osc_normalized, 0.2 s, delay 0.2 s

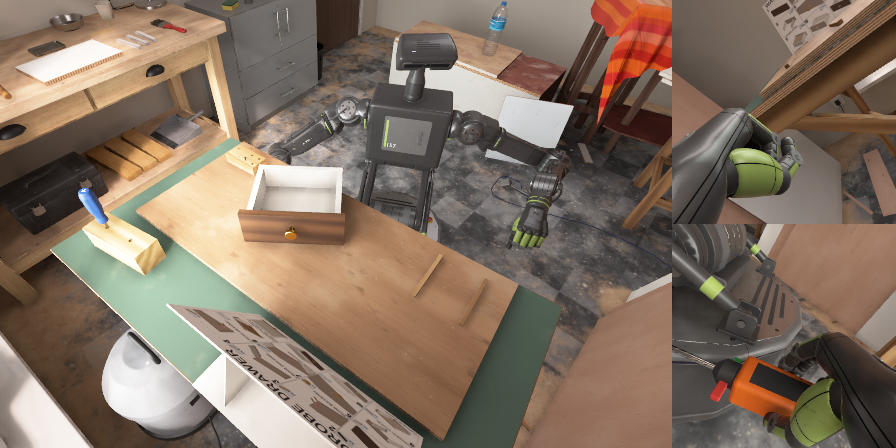R 201 -269 267, -17 28 -94, 17 95 25, 36, tips 15 21 124, 24 72 126, 6 72 125, -10 43 56, -22 42 51. L 499 359 765, 49 -12 -86, -83 23 -51, 0, tips 35 -65 102, 21 -42 64, 5 -40 64, -10 -37 59, -22 -38 54. Base. Camera 1245 -4 1594, -65 -14 -74, -22 97 1

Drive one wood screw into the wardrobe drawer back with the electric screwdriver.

[0.000, -0.005, 0.000, 0.000, 0.000, 0.000, 0.57, 0.000, 0.000, 0.000, 0.000, 0.000, 0.000, 0.000, 0.000, 0.000, 0.000, 0.000, 0.000, 0.000, 0.000, 0.000, 0.000, 0.000, 0.000, 0.000, 0.000, 0.000, 1.00, 0.000, 0.000, 0.000, 0.000, 0.000, 0.000, 0.000, 0.000, 0.000, 0.000, 0.000, 0.000, 0.000, 0.000, 0.000, 0.000, 0.000, 0.000]
